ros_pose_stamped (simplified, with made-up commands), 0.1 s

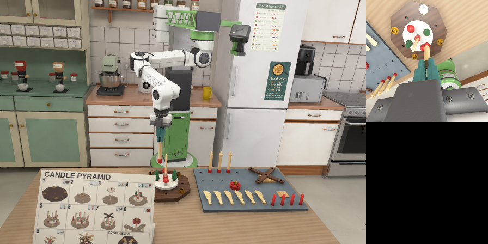R 706 -320 263, 0 0 -100, -52 -85 0, 8. Base. Camera 1909 -623 834, -88 30 -36, 30 95 6
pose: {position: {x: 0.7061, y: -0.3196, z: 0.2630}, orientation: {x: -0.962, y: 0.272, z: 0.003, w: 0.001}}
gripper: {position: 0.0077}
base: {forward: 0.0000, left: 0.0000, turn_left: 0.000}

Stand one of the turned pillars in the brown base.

pose: {position: {x: 0.7129, y: -0.3582, z: 0.2577}, orientation: {x: -0.961, y: 0.276, z: -0.001, w: -0.001}}
gripper: {position: 0.0000}
base: {forward: -0.0001, left: 0.0000, turn_left: 0.000}
